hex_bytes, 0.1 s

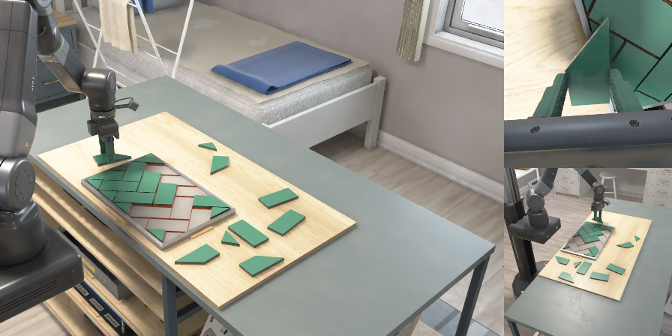R -391 897 1527, -1 100 0, 50 0 -87, 49. Base. Camera 970, 2 52 85, 100 -3 0

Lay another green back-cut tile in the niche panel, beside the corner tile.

95388D80D7F57FB968987800800800
